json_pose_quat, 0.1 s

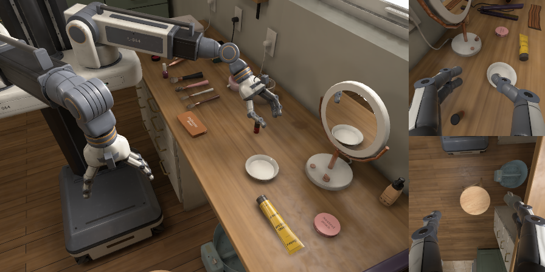R 615 106 958, 0 0 -100, 0 100 0, 126, tips 0 -75 146, 12 74 147, -12 74 147. L 514 610 902, 68 28 -68, 34 -94 -5, 52, tips 0 35 146, 12 -34 147, -12 -34 147. Camera 1086 130 1510, -66 29 -69, 41 91 -2
{"right": {"position": [0.615, 0.106, 0.958], "rotation": [0.001, 0.000, -1.000, 0.001], "gripper": 0.126, "thumb": [0.000, -0.075, 0.146], "index": [0.012, 0.074, 0.147], "middle": [-0.012, 0.074, 0.147]}, "left": {"position": [0.514, 0.610, 0.902], "rotation": [0.089, -0.903, -0.147, -0.393], "gripper": 0.052, "thumb": [0.000, 0.035, 0.146], "index": [0.012, -0.034, 0.147], "middle": [-0.012, -0.034, 0.147]}}

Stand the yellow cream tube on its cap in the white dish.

{"right": {"rotation": [0.000, 0.000, -1.000, 0.000]}, "left": {"position": [0.564, 0.582, 0.888], "rotation": [0.064, -0.931, -0.119, -0.339], "gripper": 0.053, "middle": [-0.012, -0.035, 0.146]}}
